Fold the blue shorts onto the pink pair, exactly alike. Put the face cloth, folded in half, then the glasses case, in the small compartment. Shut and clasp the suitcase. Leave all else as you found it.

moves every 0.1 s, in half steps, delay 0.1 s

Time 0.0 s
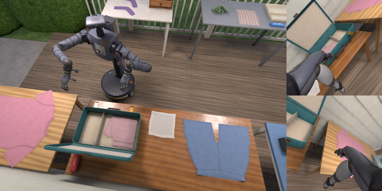C562 R326787426500600500454500411096t515488623i521606624m504606625r487607622l472604602e286756509 L450791430500600500546500589096t515512623i521394624m504394625r487393622l472396602e505799487

hold
B500500502
B500500509
B500500518
B500500528
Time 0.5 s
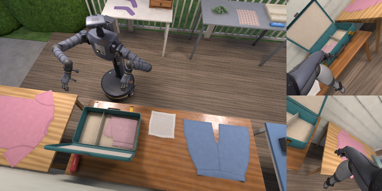C562 R328787425500600500455500410096t515488623i521606624m504606625r487607622l472604602e287756508 L452791431500600500545500589096t515512623i521394624m504394625r487393622l472396602e506799488

L504500501 B500500536
R504500501 B500500545
B500500552
R502500500 L502500502 B500500558
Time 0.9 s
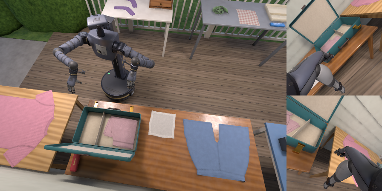C562 R345787418500600500466500406096t515488623i521606624m504606625r487607622l472604602e293756497 L467791439500600500534500594096t515512623i521394624m504394625r487393622l472396602e513799500

B500500564
R502498500 B500500569
R502498500 B500500574
B500500578
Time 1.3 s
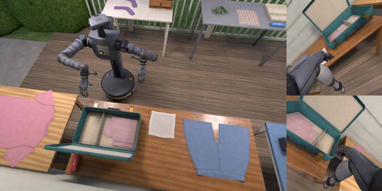C562 R375787411500600500485500401096t515488623i521606624m504606625r487607622l472604602e308756479 L490791456500600500515500599096t515512623i521394624m504394625r487393622l472396602e523799524

B500500580
B500500581
B500500582
B500500582
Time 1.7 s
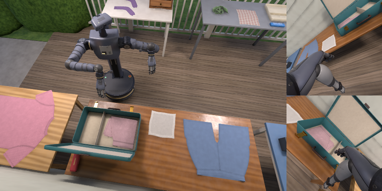C562 R412787411500600500510500400096t515488623i521606624m504606625r487607622l472604602e330756461 L513791482500600500491500600096t515512623i521394624m504394625r487393622l472396602e528799556

B500500581
B500500578
B500500574
B500500569
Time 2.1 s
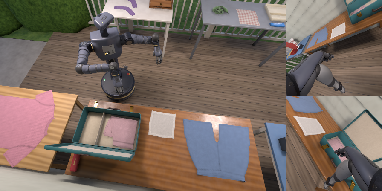C562 R448787420500600500533500406096t515488623i521606624m504606625r487607622l472604602e357756449 L529791513500600500467500594096t515512623i521394624m504394625r487393622l472396602e526799589

B500500564
B500500558
B500500551
B500500544
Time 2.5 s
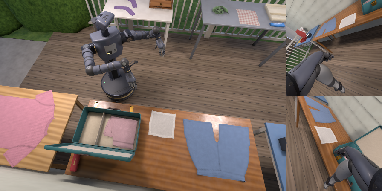C562 R473787433500600500550500414096t515488623i521606624m504606625r487607622l472604602e380756444 L536791540500600500450500587096t515512623i521394624m504394625r487393622l472396602e518799614

R496500497 B500500536
L498500498 B500500527
B500500518
R496500497 L499498496 B500500509
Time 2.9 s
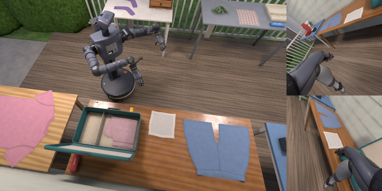C562 R486787441500600500559500419096t515488623i521606624m504606625r487607622l472604602e393756443 L538791554500600500442500581096t515512623i521394624m504394625r487393622l472396602e512799628

hold
hold
R500500500 L500500500
hold
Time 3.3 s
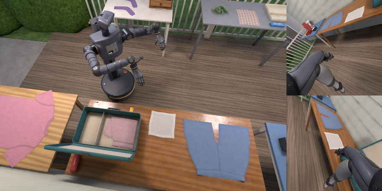C562 R486787442500600500559500420096t515488623i521606624m504606625r487607622l472604602e395756443 L537791555500600500441500581096t515512623i521394624m504394625r487393622l472396602e511799630

hold
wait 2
B504500503
B512500508
B520500515
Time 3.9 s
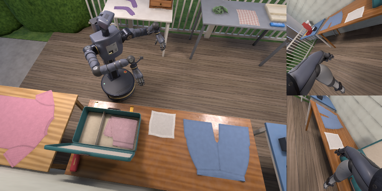C562 R487787442500600500559500420096t515488623i521606624m504606625r487607622l472604602e395756442 L538791555500600500441500581096t515512623i521394624m504394625r487393622l472396602e511799630

B527501520
B535501525
R502500500 B542501528
L502500500 B547501532
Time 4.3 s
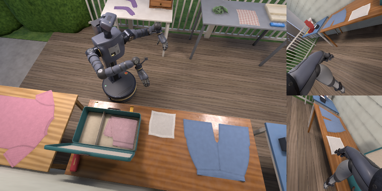C562 R501787439500600500564500423096t515488623i521606624m504606625r487607622l472604602e409756434 L545791554500600500436500577096t515512623i521394624m504394625r487393622l472396602e514799627

B553502537
B558502541
B562503543
R502502500 B566503545
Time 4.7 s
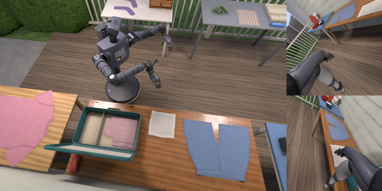C562 R528787434500600500572500431096t515488623i521606624m504606625r487607622l472604602e437756419 L559791554500600500428500570096t515512623i521394624m504394625r487393622l472396602e520799623

B569503547
B571503548
R502500500 B571503549
B571503549
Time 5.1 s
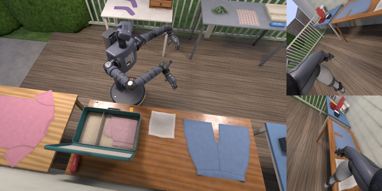C562 R564787432500600500581500442096t515488623i521606624m504606625r487607622l472604602e477756404 L578791555500600500419500559096t515512623i521394624m504394625r487393622l472396602e530799618

B570503549
L498500502 B569504549
B567503546
B563503542
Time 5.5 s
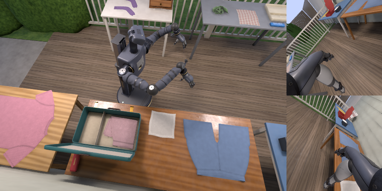C562 R602787436500600500589500455096t515488623i521606624m504606625r487607622l472604602e520756395 L597791559500600500411500546096t515512623i521394624m504394625r487393622l472396602e540799614

L500500500 B559503539
B554502538
B549502532
B542502529
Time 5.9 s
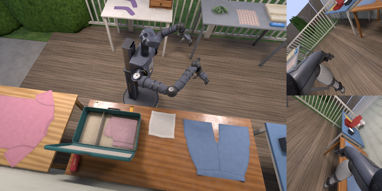C562 R633787443500600500594500466096t515488623i521606624m504606625r487607622l472604602e556756392 L613791565500600500406500534096t515512623i521394624m504394625r487393622l472396602e549799612

B536501524
B528501518
R494498497 L498498498 B521501514
B513501510
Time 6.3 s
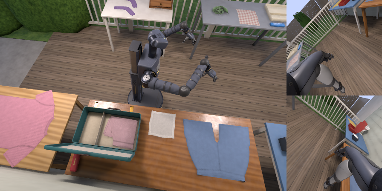C562 R652787449500600500596500473096t515488623i521606624m504606625r487607622l472604602e579756393 L623791569500600500404500527096t515512623i521394624m504394625r487393622l472396602e555799612

B506501504
B504501499
B510501495
B518501490
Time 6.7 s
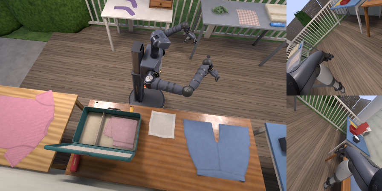C562 R656787450500600500597500475096t515488623i521606624m504606625r487607622l472604602e584756393 L625791570500600500403500526096t515512623i521394624m504394625r487393622l472396602e557799611

B526500482
B533500474
R503502494 B541499470
L501498496 B547499466
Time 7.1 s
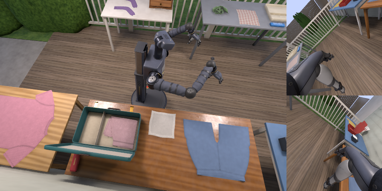C562 R665787442500600500596500471096t515488623i521606624m504606625r487607622l472604602e591756387 L638791563500600500404500529096t515512623i521394624m504394625r487393622l472396602e572799607

B552498462
R502502498 B557498459
B562497456
B566497455
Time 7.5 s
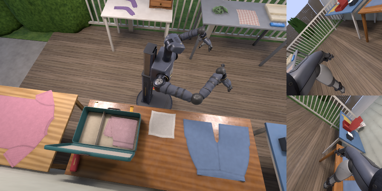C562 R681787420500600500592500462096t515488623i521606624m504606625r487607622l472604602e602756373 L666791543500600500408500538096t515512623i521394624m504394625r487393622l472396602e604798593

B569496454
B571496454
L500500498 B571496454
B571496455
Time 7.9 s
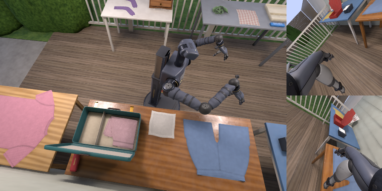C562 R699787388500600500586500450096t515488623i521606624m504606625r487607622l472604602e614756352 L701791512500600500414500550096t515512623i521394624m504394625r487393622l472396602e646798570

B571496456
B570496458
B567496460
B563497463
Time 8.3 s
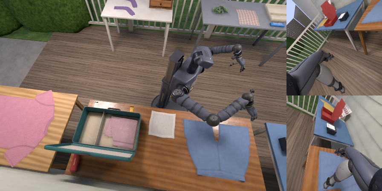C562 R713787353500600500579500438096t515488623i521606624m504606625r487607622l472604602e624756329 L732791476500600500421500562096t515512623i521394624m504394625r487393622l472396602e686798541

B559497467
B554497469
B548498471
B542498477
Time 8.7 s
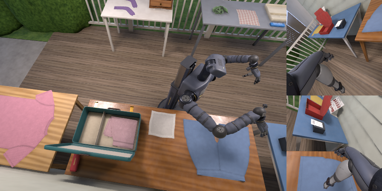C562 R721787323500600500571500430096t515488623i521606624m504606625r487607622l472604602e630756309 L754791442500600500429500570096t515512623i521394624m504394625r487393622l472396602e716798512

B535498480
B528498484
R499498504 L497498506 B520499490
B513499495
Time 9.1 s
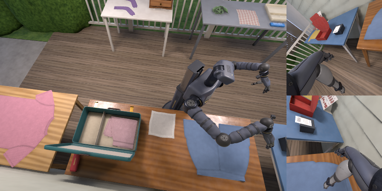C562 R724787304500600500566500425096t515488623i521606624m504606625r487607622l472604602e633756297 L766791420500600500434500575096t515512623i521394624m504394625r487393622l472396602e732798493

hold
hold
hold
hold
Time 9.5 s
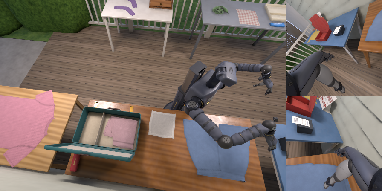C562 R727787301500600500566500425096t515488623i521606624m504606625r487607622l472604602e635756294 L768791418500600500434500575096t515512623i521394624m504394625r487393622l472396602e735799490

hold
hold
hold
hold
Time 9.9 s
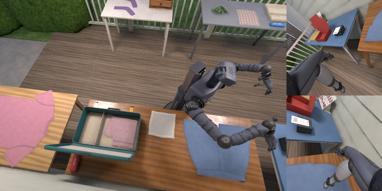C562 R726787301500600500566500424096t515488623i521606624m504606625r487607622l472604602e634756294 L768791417500600500435500576096t515512623i521394624m504394625r487393622l472396602e735799490

hold
hold
hold
R500500502502500500500
R501504506504500499500
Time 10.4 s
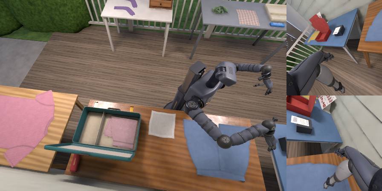C562 R726787301500600500565500424096t515488623i521606624m504606625r487607622l472604602e634756294 L768791417500600500435500576096t515512623i521394624m504394625r487393622l472396602e735799490

R502510512510500497500
R503514521516500498500e496504497
R504516529523500497500e494500497
R505518535527502496500e496502497
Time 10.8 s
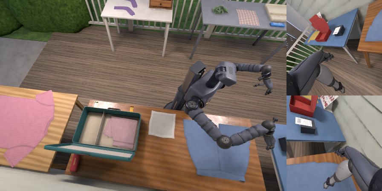C562 R726789305501600510566507425096t515488623i521606624m504606625r487607622l472604602e634757294 L768791417500600500435500576096t515512623i521394624m504394625r487393622l472396602e735799490

R506520541533502494500e495510495
R505518549539504495500e495510495
R507516555545506494500e497510495
R506514561551508495500e497510495
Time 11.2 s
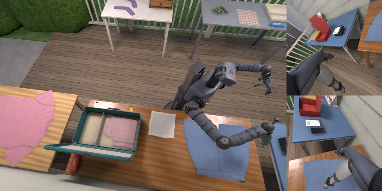C562 R728793315506593535564524427096t515488623i521606624m504606625r487607622l472604602e633758293 L768791417500600500435500576096t515512623i521394624m504394625r487393622l472396602e735799490

R505508565555510495500e491514493
R507498568561514496500e491516493
R507490568567518499500e491518493
R507482566570520502500e489518492
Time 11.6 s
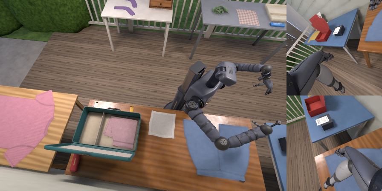C562 R730793331513570570559551438096t515488623i521606624m504606625r487607622l472604602e631761292 L768791417500600500435500576096t515512623i521394624m504394625r487393622l472396602e735799490

R510470560574524504500e489518492
R513462552580528507500e489520492
R517454539583530511500e487522492
R519448523587532516500e489520494
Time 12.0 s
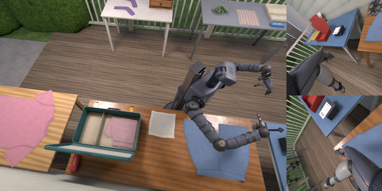C562 R733785345528522593547582467096t515488623i521606624m504606625r487607622l472604602e630765290 L768791417500600500435500576096t515512623i521394624m504394625r487393622l472396602e735799490

R523444507590536518500e485520492
R527444492592538523500e487522492 Le498498500
R532444472593540527500e489518494 Le498498502
R537454451597542529500e489522494 Le500502502
